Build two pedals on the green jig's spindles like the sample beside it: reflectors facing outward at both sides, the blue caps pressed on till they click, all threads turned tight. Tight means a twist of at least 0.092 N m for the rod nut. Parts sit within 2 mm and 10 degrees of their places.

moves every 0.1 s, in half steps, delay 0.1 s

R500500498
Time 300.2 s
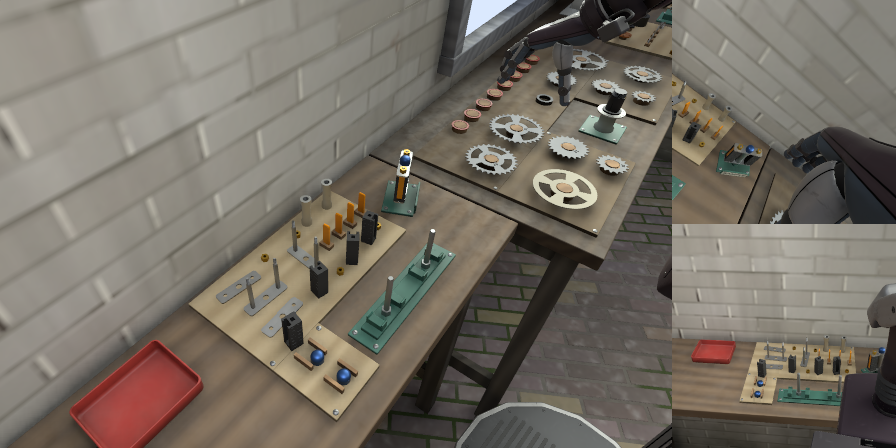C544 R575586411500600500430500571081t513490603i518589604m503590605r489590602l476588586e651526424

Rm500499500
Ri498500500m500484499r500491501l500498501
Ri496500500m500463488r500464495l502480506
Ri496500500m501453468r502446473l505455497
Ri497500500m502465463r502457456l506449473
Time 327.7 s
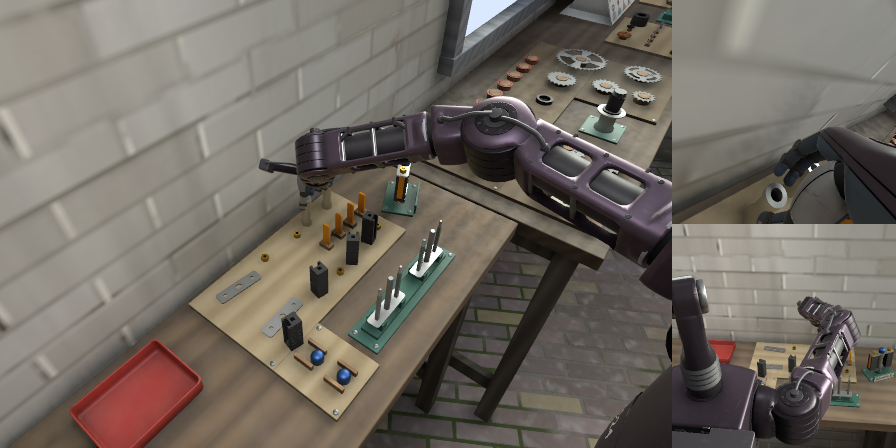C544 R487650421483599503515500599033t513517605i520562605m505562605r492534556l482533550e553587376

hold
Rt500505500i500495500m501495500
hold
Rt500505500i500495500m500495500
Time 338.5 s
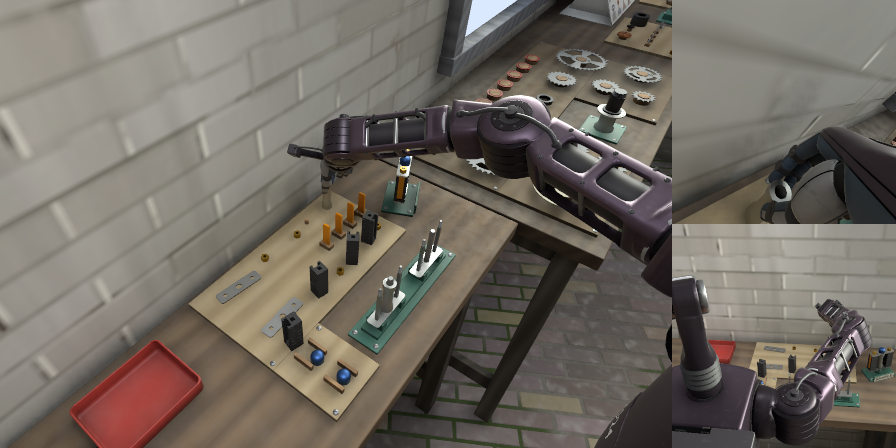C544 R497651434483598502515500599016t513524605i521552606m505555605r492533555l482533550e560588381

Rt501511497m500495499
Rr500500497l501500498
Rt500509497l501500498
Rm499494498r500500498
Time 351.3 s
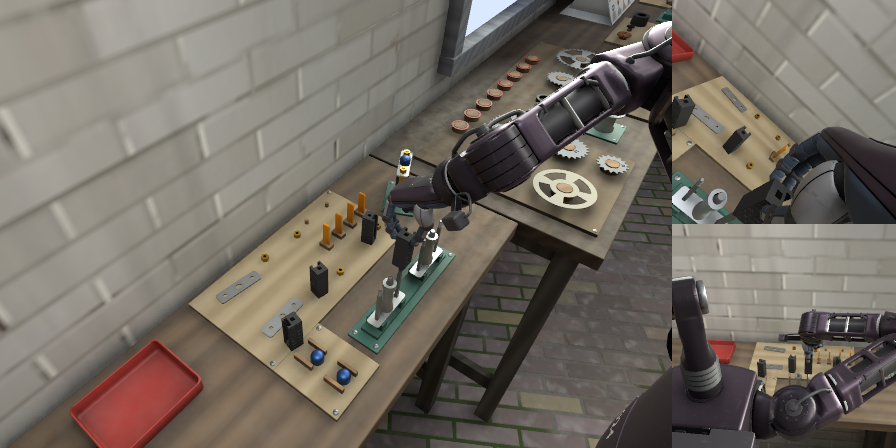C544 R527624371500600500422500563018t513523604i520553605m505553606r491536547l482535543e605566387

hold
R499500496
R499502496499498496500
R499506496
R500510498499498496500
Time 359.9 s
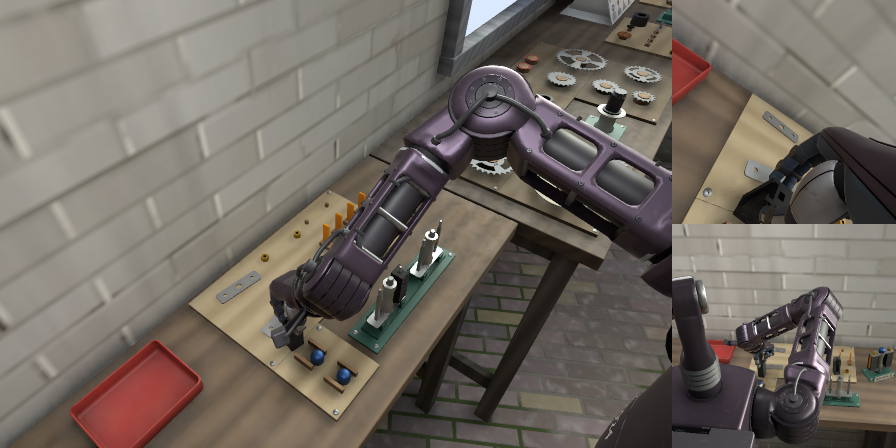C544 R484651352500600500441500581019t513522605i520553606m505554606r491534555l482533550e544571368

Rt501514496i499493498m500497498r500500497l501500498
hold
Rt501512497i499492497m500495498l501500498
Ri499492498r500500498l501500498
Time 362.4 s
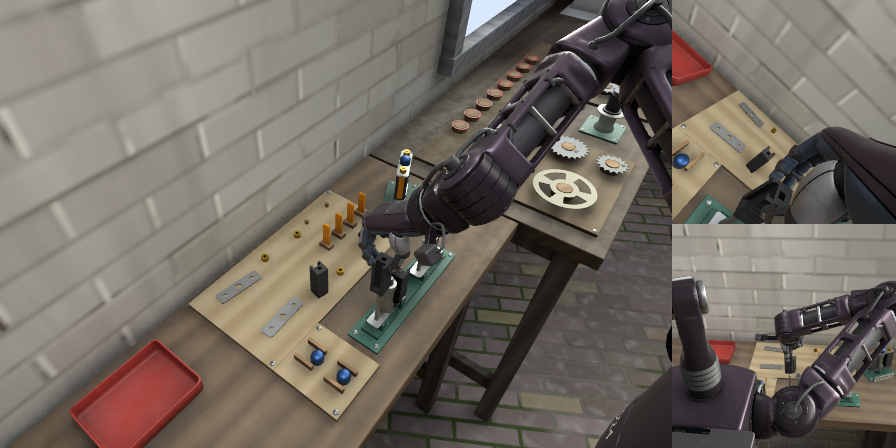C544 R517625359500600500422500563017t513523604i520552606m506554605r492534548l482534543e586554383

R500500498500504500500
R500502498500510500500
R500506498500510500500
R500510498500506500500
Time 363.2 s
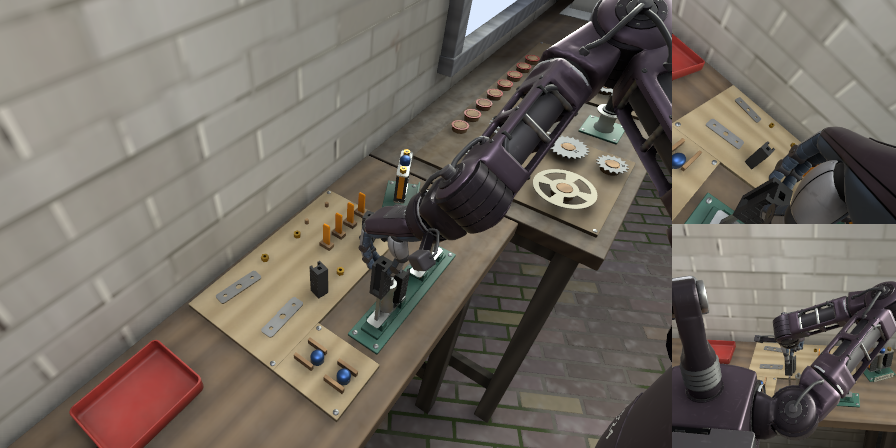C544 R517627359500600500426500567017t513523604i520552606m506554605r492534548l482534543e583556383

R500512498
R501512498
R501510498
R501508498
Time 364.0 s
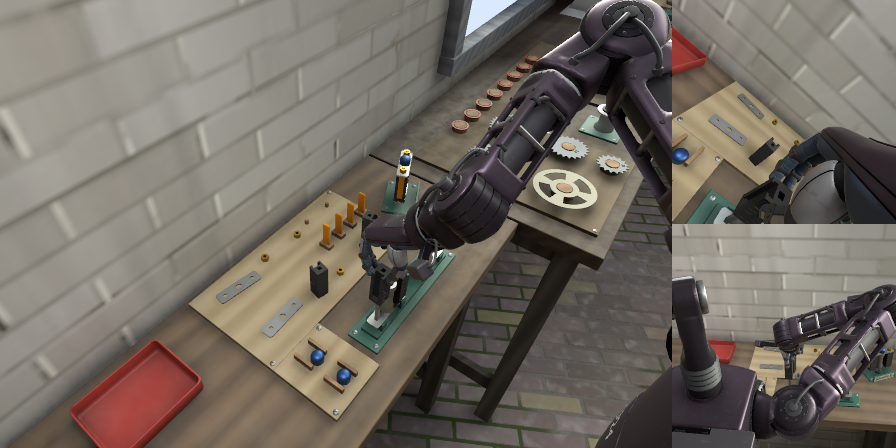C544 R517631359500600500426500567017t514523605i521553606m506553605r492535547l482535543e582558383

R500544498500498500500
R500562498500496498500e479536507
R498560499500496498500e481534507
R499548496e485530506
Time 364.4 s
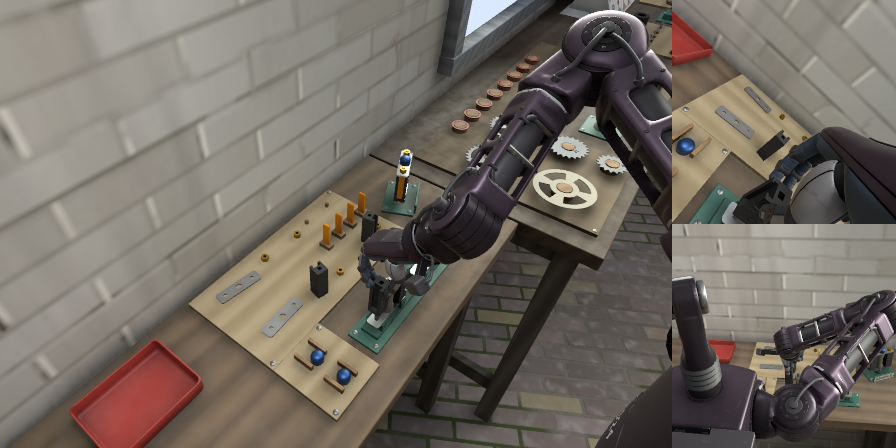C544 R517640359501600499425501566017t514523605i521553606m506553605r492535547l482535543e580563385

R501534496500498500500t501509498i499494498m500497499r500501500e493524506
R501516498t500503500i500498500m500499500
Rt500499500i500501500m500501500r500499500
Rt500497500i500503500m500503500r500499500
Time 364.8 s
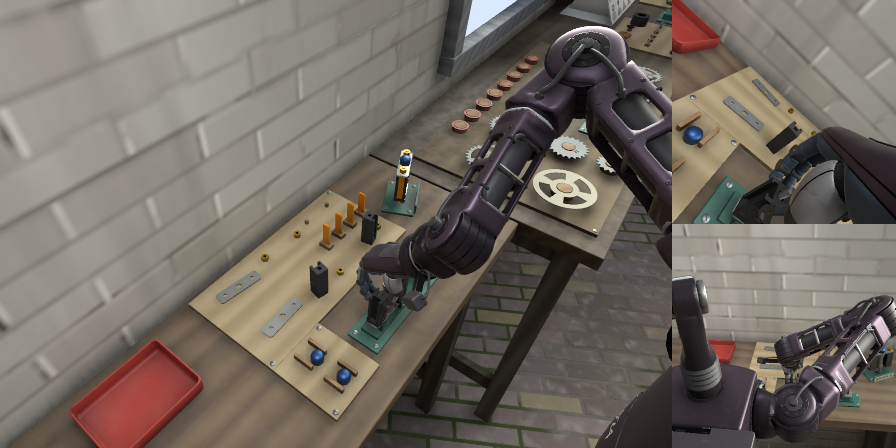C544 R517646359501600499424501565019t514522605i521553606m506554605r492536547l482535543e577568385

Rt500495500i500505500m500505500
Ri499508499m500505500r500500503l500499503
Rt499499500i499505499m500503500r500499503
Ri499502499r500499506l500498505
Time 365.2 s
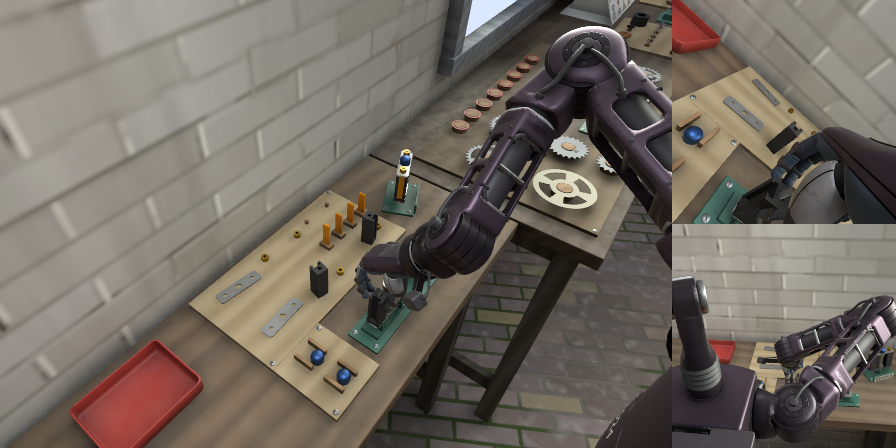C544 R517646359501600499424501565029t513518605i520559606m506559605r492535549l482534544e577568385

Rl500499502
Ri500499500l500500501
Rr500500503l501500503
hold
hold
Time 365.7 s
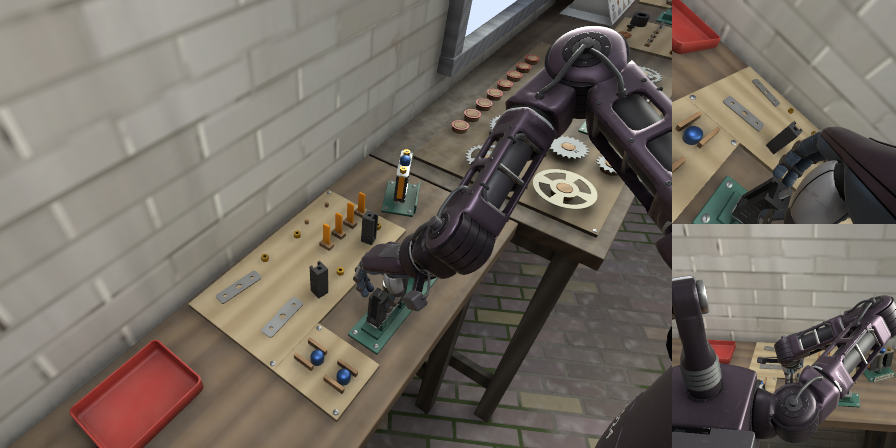C544 R517646359501600499424501565028t513519605i520560605m506560605r492534555l482533548e577568385

R498466499500498500500t500498500i500503500m500503500
R494436501500492500500
R484432508500472500500i500502500e548472502
R471450518500452500500e557502512
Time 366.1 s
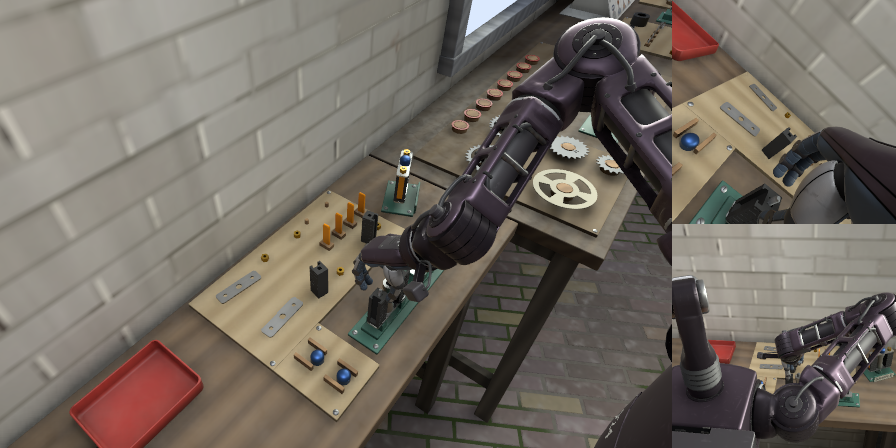C544 R517640360501600499423501563032t513517605i520562605m506562605r492534556l482533550e580564385

R462480528500436500500e547524515
R457504534500428500500e530530513
R455518532500426502500e513526509
R454518530500424502500e490514502
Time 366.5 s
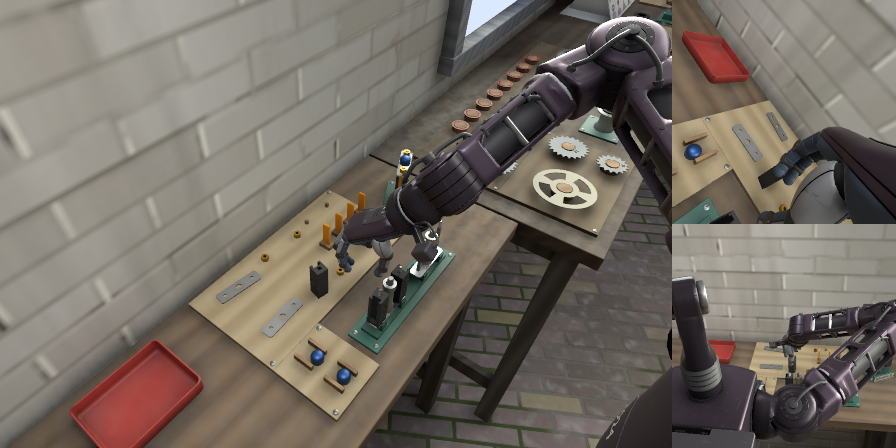C544 R510634365502600499404502529033t513517605i520562605m506562605r492534556l482533550e588566387

R457514532502428501500e482520503
R458512531503432503500e477548506
R458514529500432502500e471578507
R458518529500428502500
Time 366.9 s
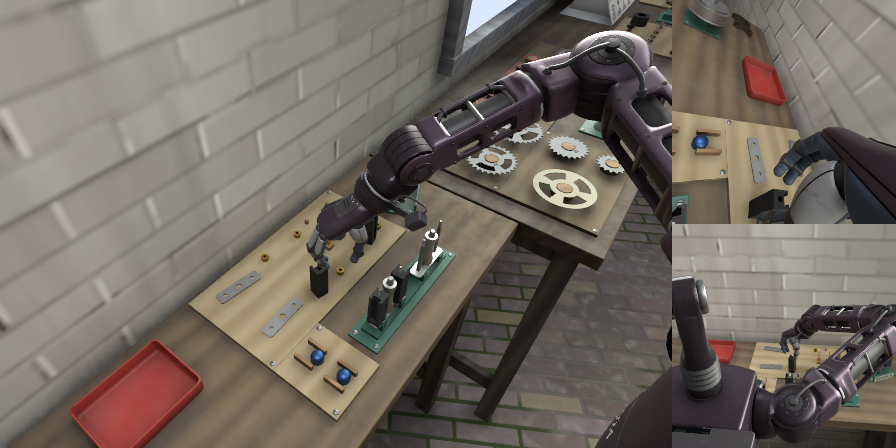C544 R501638372501600500402501480033t513517605i520562605m506562605r492534556l482533550e585572388

R465528524499438502500
R475540515500456502500
R487536505500476502500
R496518499502490501500
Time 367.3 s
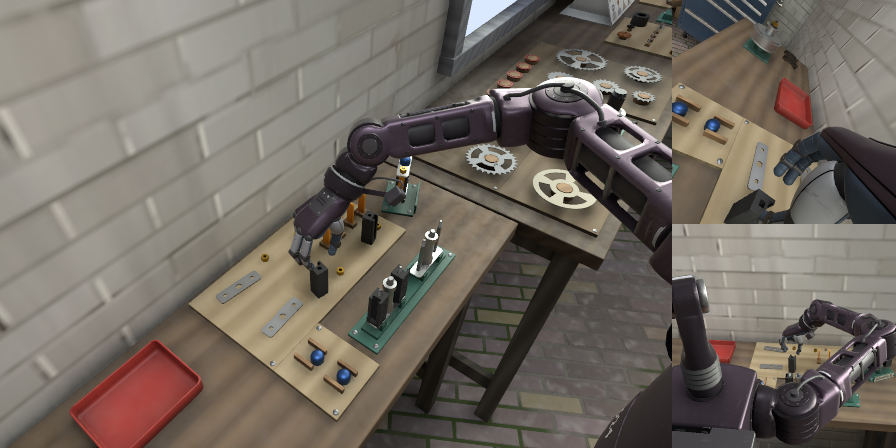C544 R494643377500600499418500443033t513517605i520562605m506562605r492534556l482533550e576586387

hold
R501498498
R500498498500500500500
R500498498
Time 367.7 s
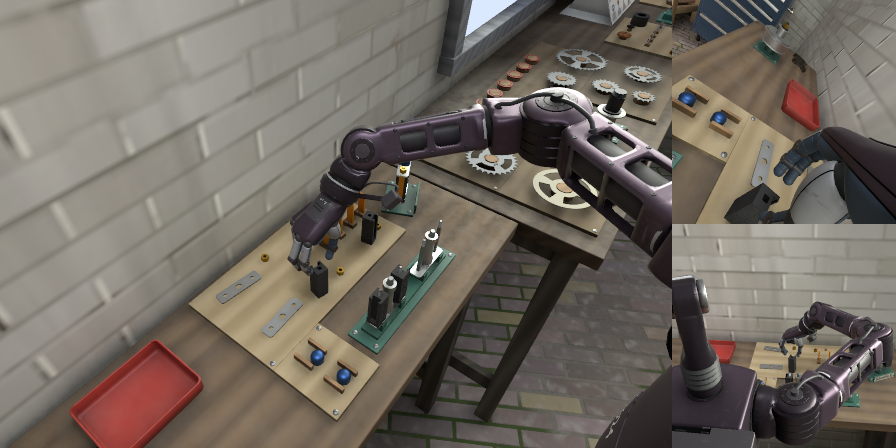C544 R494646377500600500421500439033t513517605i520562605m506562605r492534556l482533550e575588387

hold
hold
R501504498
R503512497502500500500
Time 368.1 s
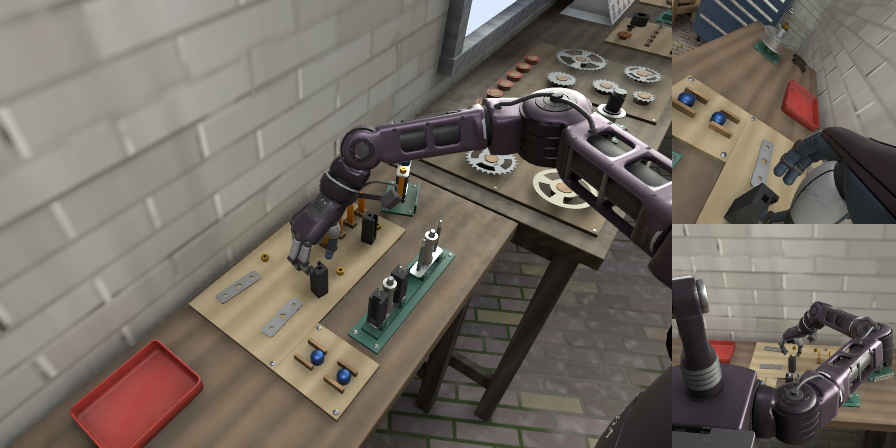C544 R493646377500600500421499439033t513517605i520562605m506562605r492534556l482533550e575588387

R501522496
R501528496
R501520498
R501508498
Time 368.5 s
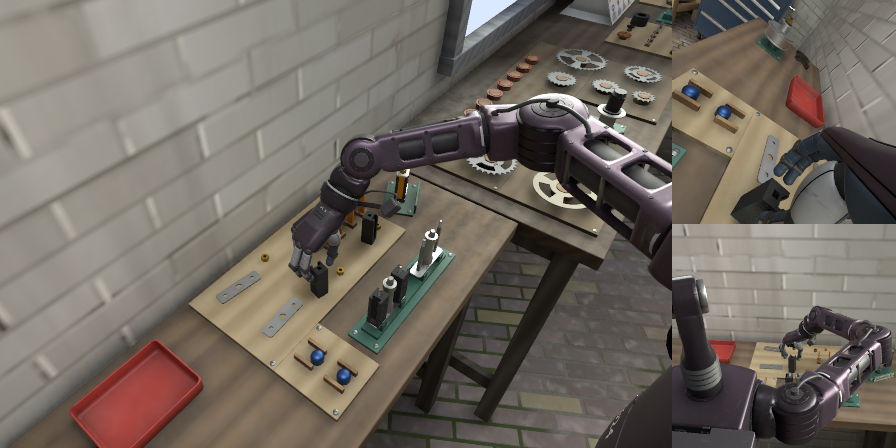C544 R494650377500600500421500439033t513517605i520562605m506562605r492534556l482533550e574590386

hold
Rt500506500i500495500m500495500
hold
Rt500506500i500495500m500495500
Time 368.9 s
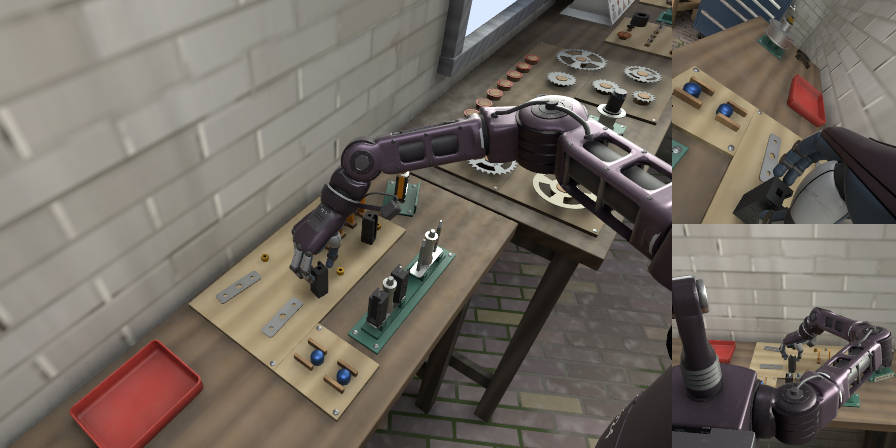C544 R494651377500600500421500439028t513519605i520560605m506560605r492534556l482533550e574591386

Rt500505500i500495500m500495500
Rt500505500i500495500m500495500
Rt500501500i500495500m500495500
Rt500505498i500499499m499499499
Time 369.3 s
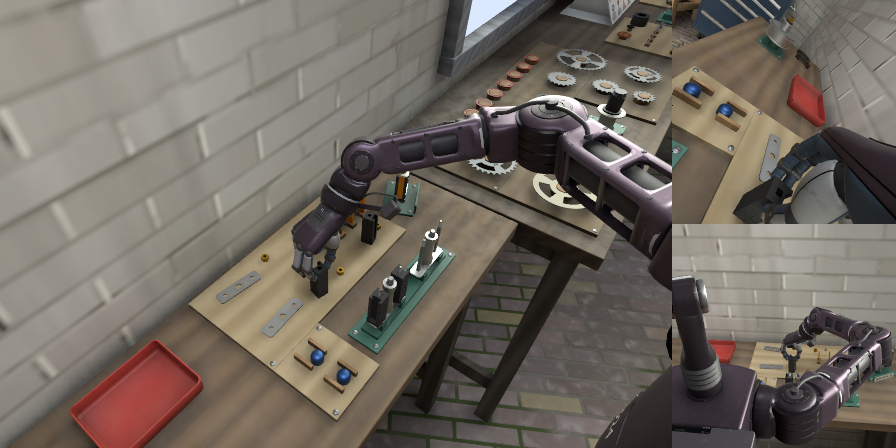C544 R494651377500600500421500439019t513523605i520555606m506555606r492534556l482533550e574591386

Rt501510497i499498499m499498498r500500498l500500499
Rt501514496i499497499m499497498l500500498
Rt501511497i499495499m500495498r500500497
Ri500494498l501500498
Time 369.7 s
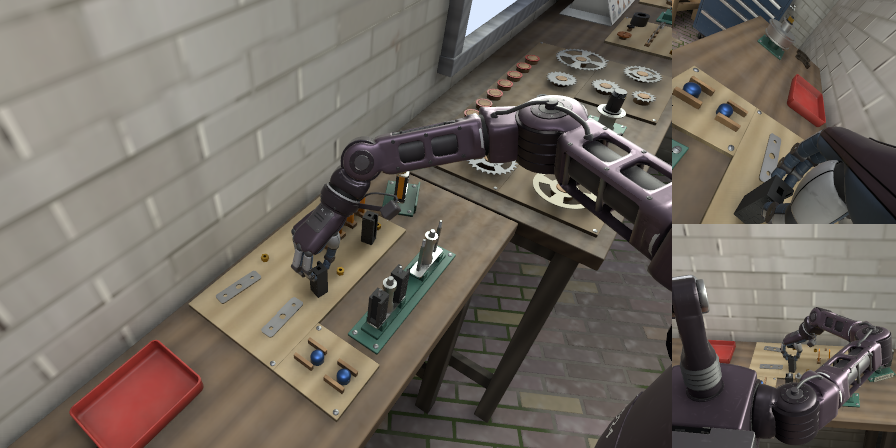C544 R494651377500600500421500439018t513525604i520556606m505555605r492534554l482533548e574591386

Rr500500498l501500498
Rr500500498
hold
R501480498500502500500r499500498l500500498
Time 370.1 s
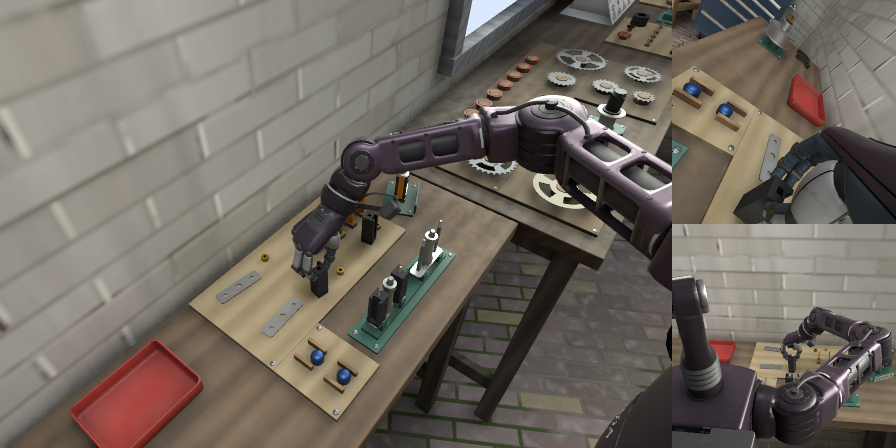C544 R494651377500600500421500439018t513525604i520555605m505555605r492533551l483533546e574591386

R504448499500504500500
R522426507500516500500i499495499r500500498l500500498
R552420518502536500500e572436516
R582432529502556500500e605432516
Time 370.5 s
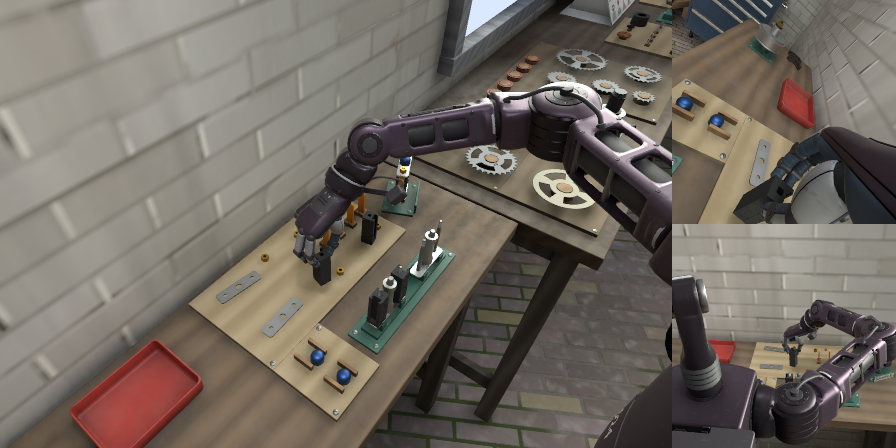C544 R498639379500600501414501449018t513525604i520555605m505555605r492533549l482533544e582583388

R597446533500566500500r500501499l500501499e620444508
R600458534498570500500
R600464534498572500500
R600464534500574500500
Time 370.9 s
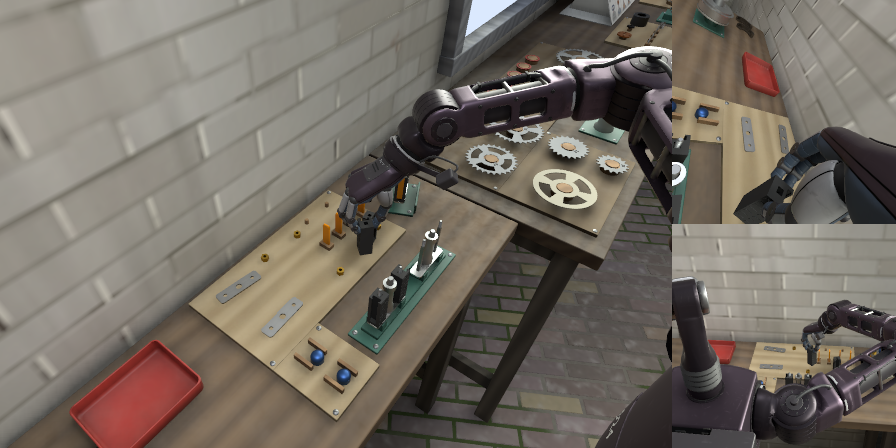C544 R516631385500600501401500487018t513525604i520555605m505555605r492534548l482534544e600575389

R600464534500574498500r499501499l500501499
R600464536500574498500
R601464538500572498500
R587480531500562498500
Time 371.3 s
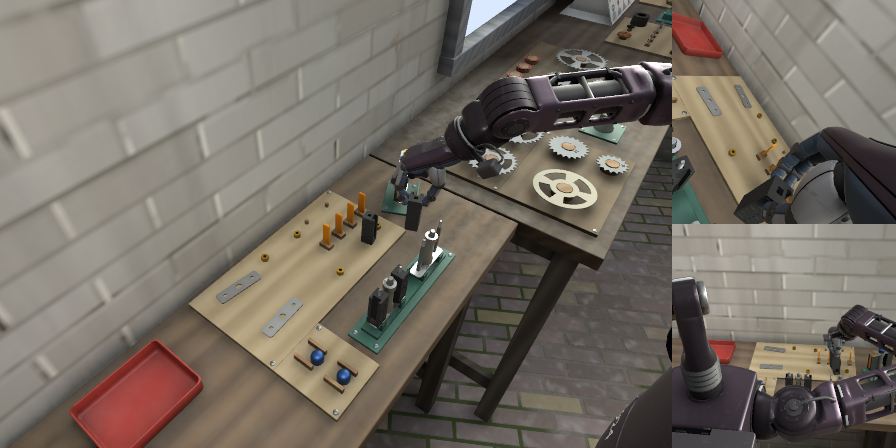C544 R536623393500600501407499537018t513525604i520555605m505555605r491535547l482535543e623576385

R564508523500546498500
R535520514500528498500r500501499
R514516505
hold
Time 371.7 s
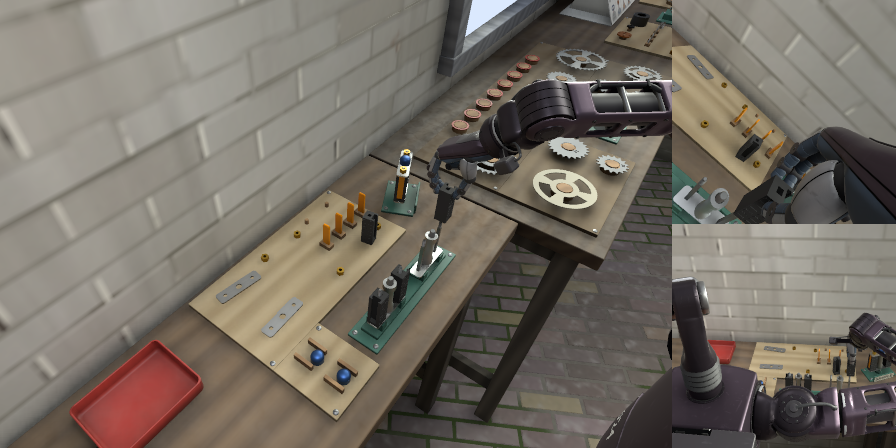C544 R547624397500600500421500562018t513525604i520555605m505555605r491535547l482535543e633581381

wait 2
R500500498
R500504498501500504500
R500508498
R500510498
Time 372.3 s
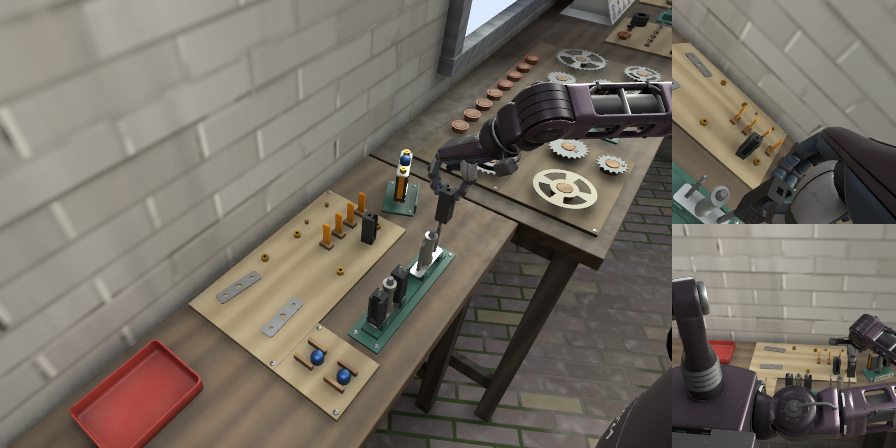C544 R548625397500600500421499562018t513525604i520555605m505555605r491536547l482535543e634582381

R500512498
R498512499
R500512498
R500510498
